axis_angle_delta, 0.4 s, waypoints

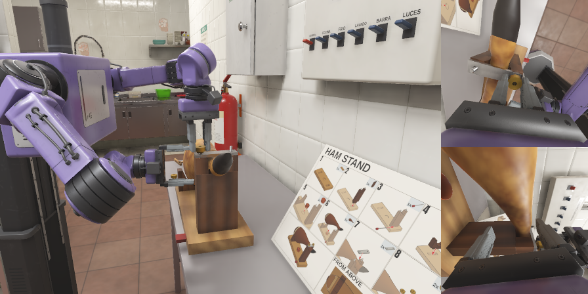R 395 -56 207, 100 2 0, 0 16 99, 87. L 429 -124 280, 0 1 -100, -95 -30 0, 28. Base. Camera 461 -861 469, 3 97 -25, 100 -3 -1

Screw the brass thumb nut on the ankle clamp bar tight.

right position: 0.1 0.0 0.0; rotation: -0.15 0.99 0.03 0.1
left position: 0.4 0.0 0.0; rotation: 0.00 -0.03 -1.00 23.4; gripper: 1.8
base: 0.0 0.0 0.0
